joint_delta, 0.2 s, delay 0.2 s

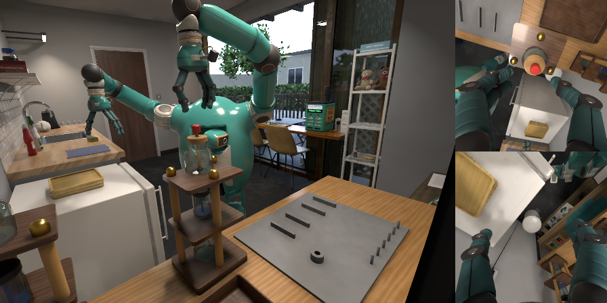R joints 74 127 -43 123 126 -99 -65, 249 -421 1157, 0 -1 -100, 0 100 -1, 126, tips 0 -75 146, 12 74 147, -12 74 147. L joints 134 38 -87 56 -56 109 20, 484 58 1272, -1 2 -100, 87 -50 -2, 64, tips 0 41 145, 12 -40 147, -12 -40 147. Torso joints 479. Base. Camera 1083 230 1315, -95 -15 -28, -14 99 -5

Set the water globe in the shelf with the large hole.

R499501498499500502497500 L544675473768565454585501t500500500i500499500m500499500 B500500500
